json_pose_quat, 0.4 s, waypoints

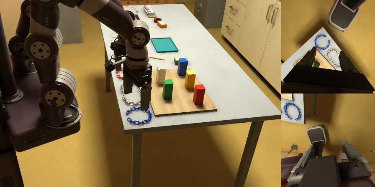R 276 -308 1108, 0 0 -100, 0 -100 0, 94. L 402 -20 1032, -5 -9 -99, -33 94 -7, 74. Base. Camera -185 -1045 1706, 45 70 -56, 85 -53 3
{"right": {"position": [0.276, -0.308, 1.108], "rotation": [0.001, -1.000, 0.000, 0.001], "gripper": 0.094}, "left": {"position": [0.402, -0.020, 1.032], "rotation": [0.032, 0.165, -0.985, 0.042], "gripper": 0.074}, "base": [0.000, 0.000, 0.000]}

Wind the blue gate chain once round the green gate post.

{"right": {"rotation": [0.000, -1.000, 0.000, 0.000]}, "left": {"position": [0.394, -0.026, 0.995], "rotation": [0.068, 0.336, -0.935, 0.089], "gripper": 0.054}}
